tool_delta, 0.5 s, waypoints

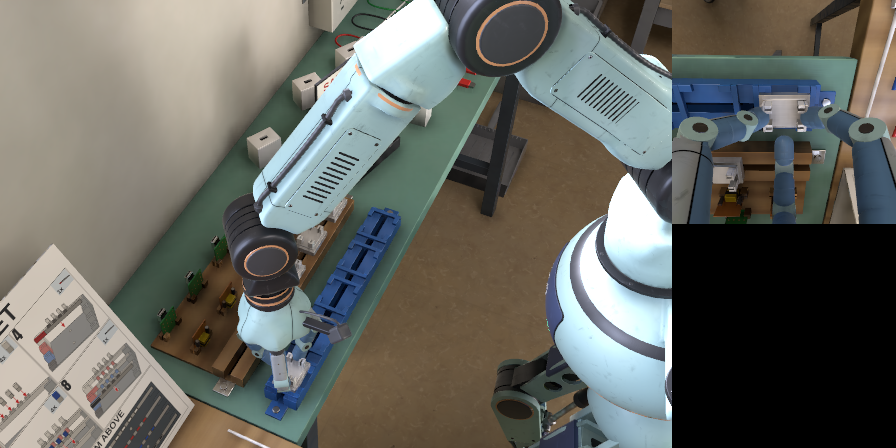R -73 984 597, 5 100 -3, -82 3 -58, 26, tips 0 -23 146, 21 13 146, -12 7 142. Base. Camera 1031, 0 76 65, 100 0 0

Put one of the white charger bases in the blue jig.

R500500500500500500508t500496500i504502500m496502500
